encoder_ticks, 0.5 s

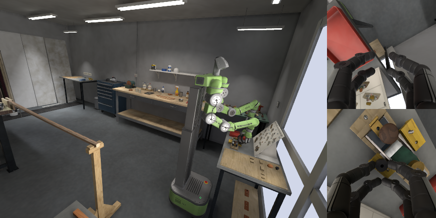R joints -38 -3 55 52 140 138 31, 392 105 47, -19 11 -98, -72 67 21, 19, tips 18 -17 146, 18 18 147, -18 7 143, -18 -8 143. L joints 38 0 61 55 111 158 -49, 441 476 135, 0 0 -100, 54 84 -1, 26, tips 18 21 146, 18 -21 147, -18 -21 147, -18 21 147. Torso joints 802. Base. Camera 278 -1432 766, -44 84 -32, 87 49 8
1621,2012,2669,2639,3638,3614,2402,19,18,-17,146,18,18,147,-18,7,143,-18,-8,143,2476,2046,2748,2673,3316,3844,1488,26,18,21,146,18,-21,147,-18,-21,147,-18,21,147,802,0,0,2048

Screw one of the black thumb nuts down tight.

1594,2058,2594,2687,3464,3724,3014,3,18,-9,144,17,7,143,-18,7,143,-18,-7,143,2476,2047,2747,2673,3316,3844,1488,26,18,21,146,18,-21,147,-18,-21,147,-18,21,147,802,0,0,2048
